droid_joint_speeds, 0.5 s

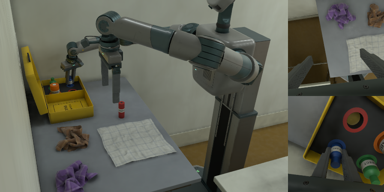R joints 70 53 -78 47 -109 71 -115, 693 -695 64, 10 -24 -97, 93 37 1, 29. L joints 120 29 -105 74 -65 98 -136, 678 211 466, 0 0 -100, 0 -100 0, 128. Torso joints 764. Base. Camera 973 1223 1045, -34 -80 -49, -93 37 4

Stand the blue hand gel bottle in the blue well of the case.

[0.00, 0.00, 0.00, -0.01, 0.00, 0.00, -0.01, 0.80, 0.00, 0.00, 0.00, 0.00, 0.00, 0.00, 0.00, 0.00, 0.000, 0.000, 0.000, 0.000]
